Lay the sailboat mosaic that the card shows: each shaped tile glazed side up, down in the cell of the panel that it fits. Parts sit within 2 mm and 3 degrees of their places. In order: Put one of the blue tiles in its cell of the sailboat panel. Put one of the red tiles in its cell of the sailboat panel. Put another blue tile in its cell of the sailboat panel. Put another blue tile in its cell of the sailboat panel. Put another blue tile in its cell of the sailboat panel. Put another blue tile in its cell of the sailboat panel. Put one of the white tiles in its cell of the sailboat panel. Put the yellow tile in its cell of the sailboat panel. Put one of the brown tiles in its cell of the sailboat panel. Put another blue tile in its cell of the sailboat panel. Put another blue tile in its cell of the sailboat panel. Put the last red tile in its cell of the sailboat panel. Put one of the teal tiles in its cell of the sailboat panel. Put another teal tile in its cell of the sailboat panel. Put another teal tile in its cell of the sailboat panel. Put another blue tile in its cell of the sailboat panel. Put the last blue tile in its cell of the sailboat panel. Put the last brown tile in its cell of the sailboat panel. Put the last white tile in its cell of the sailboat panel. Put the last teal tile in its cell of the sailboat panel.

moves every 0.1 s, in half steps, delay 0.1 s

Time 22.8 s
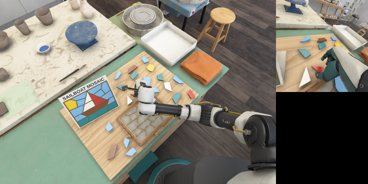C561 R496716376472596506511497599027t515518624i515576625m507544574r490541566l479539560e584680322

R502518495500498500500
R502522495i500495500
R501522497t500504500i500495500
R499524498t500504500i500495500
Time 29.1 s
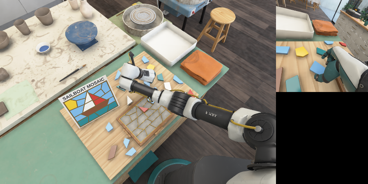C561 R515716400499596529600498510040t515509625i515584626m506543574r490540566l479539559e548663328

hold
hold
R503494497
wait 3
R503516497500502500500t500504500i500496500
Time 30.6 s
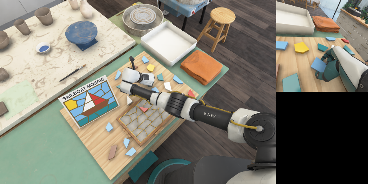C561 R515725400499596529600498509026t515517625i515574626m506543574r490540566l479539559e544662326

Rt500501500i500497500
R503494497t500506499i500492498m500500499r500500499l500500499
R503492497t500512498i501487497m500500497r500500497l500500497
R503484497t501516497i502485496
R503474497m500500497r500500497
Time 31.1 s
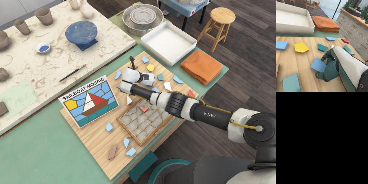C561 R515724400499596529600498509025t515518625i515571625m506543573r490540564l479539558e545662326

R503464497t502516497i502485497m500500497r500500497l501501498
R500458496500498500500m500500497l501501498
R491462480500484500500m500500497r500500497l501501498
R478474459500464500500m500500497r500500497l500500498
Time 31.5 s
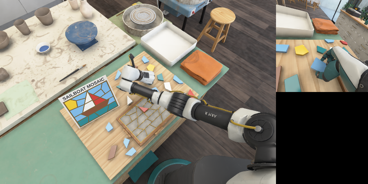C561 R515718400499596529600498509024t515519624i515571626m506543569r491540561l479540555e548664327

R471486436500446500500
R467492423500434500500m500500497r499501498l500500498
R467494414500426500500
R469494411500420500500
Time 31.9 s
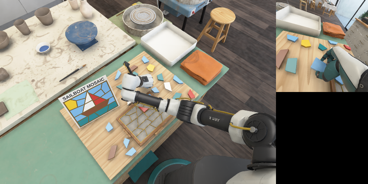C561 R509715388489596527590498544024t515519624i515571626m506543565r491540558l479540553e560675322

R474496409500418500500m500501499r500501499l500501499
R480496407500416500500
R484494407500416500500
R483496405498414501500m500501499r500501499l500501499
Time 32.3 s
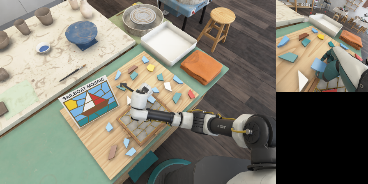C561 R503715369476596516550498587024t515519624i515571626m506544563r490541557l478541552e577684312

R483496405499416503500
R484498407499416503500
R484498407498414501500
R481498410498416501500
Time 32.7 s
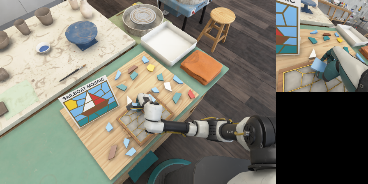C561 R499714348471596499490498599024t515519624i515571626m506545563r490542556l478542551e593687305

R480498417498424501500
R478500429498436501500
R482504447498452501500
R484508463498466501500
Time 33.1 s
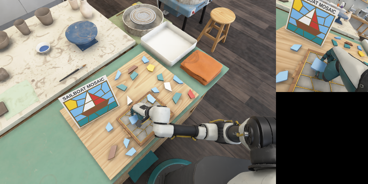C561 R496714331476596484440498580024t515519624i515571626m506545563r490542556l478542551e600687303

R491512480498482501500
R497512493
R499510498
R499502498500500500500
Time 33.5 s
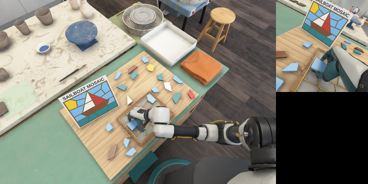C561 R494717326478596480428498569024t515519624i515571626m506545563r490542556l478542551e600687302

R499498498
hold
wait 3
R496498500
hold
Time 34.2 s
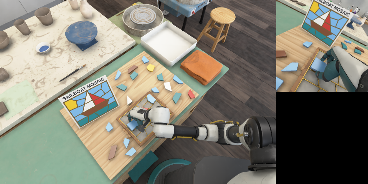C561 R494717326478596480428498569024t515519624i515571626m506545563r490542556l478542551e600687302

hold
R499498498
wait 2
R499510498
R499518498502498499500
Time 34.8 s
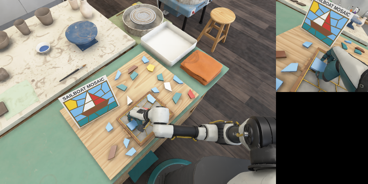C561 R494718326478596480428498569024t515519624i515571626m506545563r490542556l478542551e600687302

R499514498
hold
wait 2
R499498498t501508499i501492498
R499500498t501500500i500499500
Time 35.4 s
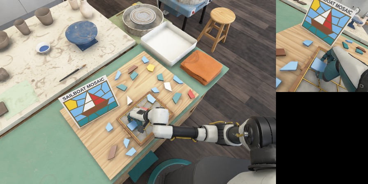C561 R494721326479596481427498569024t515519624i515571626m506545563r490542556l478542551e600688301

Rt500498500i500502500
R499496498t500496500i500504500
R499490498t499496500i500504500
R499482498t500497500
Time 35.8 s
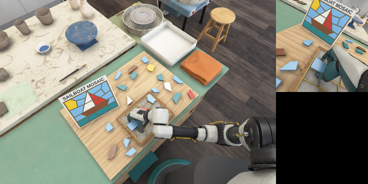C561 R494721326479596481427498569028t516517624i515574626m506545563r490542556l478542551e600688301

R499474498t500501500i500503500m500499505r500500503l501498502
R503470501500502500500m500498507r500499503l500499503
R519474520503514497500m500499508r500498507l501498506
R542482543508528492500m500500506l500499503
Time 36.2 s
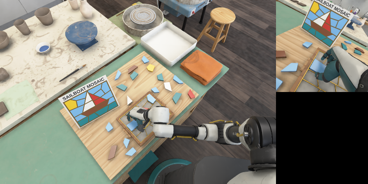C561 R494716327478596481428498569031t515515624i515578626m506544567r490542558l478541553e600687303

R565492566510544487500m500500505
R580496581513554484500r500500502l500500502
R586498589511560480500r500500502
R587500591508560479500r500500502
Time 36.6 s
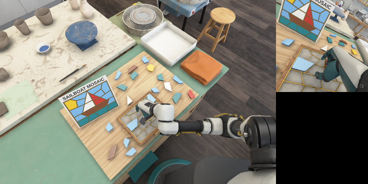C561 R507715340482598492450498587030t515516624i515578626m506543574r490540563l478540556e607683311

R585500592508560477500r500500502l500500502
R585500592505560476500
R586498594503560477500
R584498595501560476500l501499501
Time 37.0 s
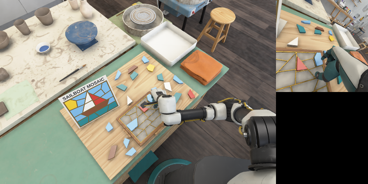C561 R526715360496600502491498600030t515516624i515578626m506543574r490540566l478540559e611672328

R584498595497560477500
R584498595495560478500
R587498596492560477500
R583496593491558478500
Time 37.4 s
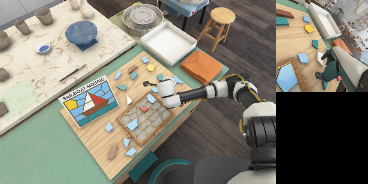C561 R544716380512599498534498594030t515516624i515578626m506543574r490540566l479539560e609652347

R576494585490552482500
R564496568490544487500
R547496549493532490500
R532496530495522493500
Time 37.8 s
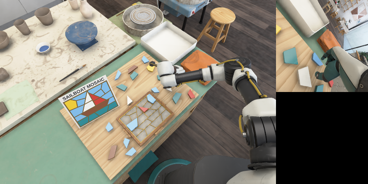C561 R560716398521597485566498575030t515516624i515578626m506543574r490540566l479539560e604641354

R516496513
hold
R501496497
hold
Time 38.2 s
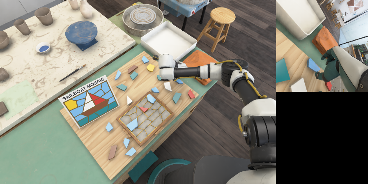C561 R565716402522596480573498568030t515516624i515578626m506543574r490540566l479539560e602643354

hold
hold
hold
R501494497
hold
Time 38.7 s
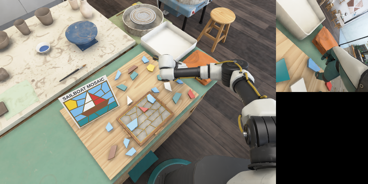C561 R565716402522596480573497568030t515516624i515578626m506543574r490540566l479539560e602643354

hold
hold
R497514499500502500500t500505500i500494500
R497534497
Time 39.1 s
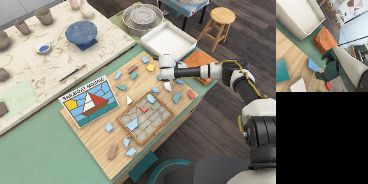C561 R565716402522596480573497569030t515516624i515578626m506543574r490540566l479539560e603643354

R498538494i500494500
R498528496t500504500i500493500
R498518496t500504500i500493500
R500508496i500493499
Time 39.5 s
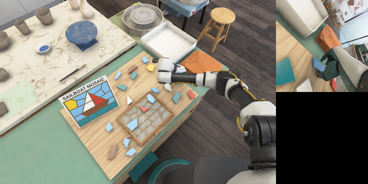C561 R564723402522595480573498568020t516522624i515570626m506543574r490540566l479539560e599654348

Rt499504500i500493500
R501498497t499504500i499498500
Rt500501500i500498500
Rt501506499i501493498m500500499r500501499l500500499
R499496498t501511497i502488496m500500497r500500497l500500497
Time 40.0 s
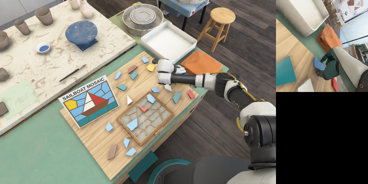C561 R564724402522596480573497568015t515524625i515565626m506543574r490540566l479539560e599656347

R499492498t501515496i502485495
R499484498i502487495m500500497r500500497l501500497
R501474497t501516496i502486496m500500497r500500497l501501497
R501464497m500500497
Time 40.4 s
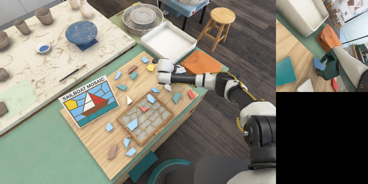C561 R564723402522596480573497568013t515525624i515563625m506543571r491540563l479539557e599655348

R496458495500496500500m500500497r500500497l500500498
R473464479500480500500m500500497r500500497l500500498
R450474458500460500500
R425484441500440500500i502485495m500500497r499501498l500501498
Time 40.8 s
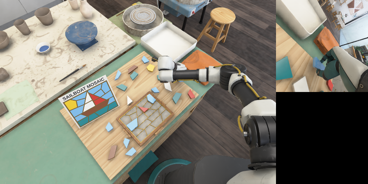C561 R562717401523596482569497572013t515526624i515564625m507544567r491540560l479539554e602647352

R409492430500426500500
R402496424500420500500
R402498424500418500500m500501498r500501498l500501499
R400498423500418500500
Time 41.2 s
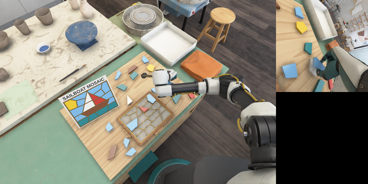C561 R545715388529596495526497597013t515525624i515563625m507544565r490541558l479540552e603659344

R402498424500418500500
R402498424501418502500r500502499l500501499
R406498427501422502500
R415498434500428500500
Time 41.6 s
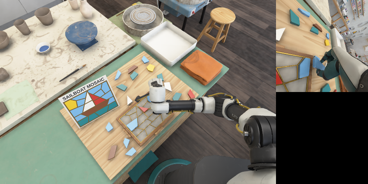C561 R524715373527595512467497594014t515525624i515563625m507545563r490542556l478541551e599675329

R428498444498438501500
R447504457498454501500
R464508472499470503500
R480512484499484503500
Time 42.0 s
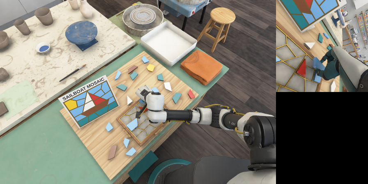C561 R509715362520595523430498571014t515525624i515563625m507545563r490543556l478542551e595681319

R495512493
R501508497
R499502498500500500500
R499498498
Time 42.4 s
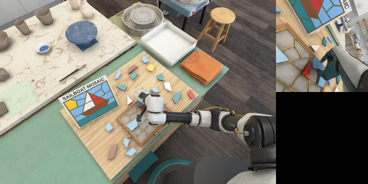C561 R507717360517596523425497566014t515525624i515563625m507545563r490543556l478542551e595682317

R499496498
hold
R497502499
R498512501
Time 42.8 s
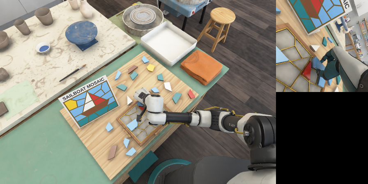C561 R507718360517596524425497566014t515525624i515563625m507545563r490543556l478542551e595682317

R498514501
R500508500
R499500498498500501500
R499496498
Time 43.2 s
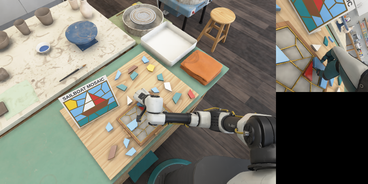C561 R507720361517596523425497566014t515525624i515563625m507545563r490543556l478542551e595683316

hold
Rt501512498i502489497
R499498498t500504499i500496499
R499500498502502499500t500499500i500501500
